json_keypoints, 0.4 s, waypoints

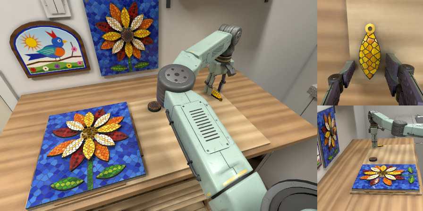R 784 -271 35, 1 0 -100, 0 100 0, 52. Base. Camera 243 180 485, 72 -24 -65, -31 -95 1
{"arm": {"points": [783.1, -270.6, 154.8, 783.7, -306.6, 34.8, 783.9, -234.5, 34.8]}, "base": [0.0, 0.0, 0.000]}

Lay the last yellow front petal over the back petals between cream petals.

{"arm": {"points": [783.0, -271.0, 152.8, 783.6, -295.6, 32.8, 783.7, -246.5, 32.8]}, "base": [-0.2, 0.0, 0.000]}
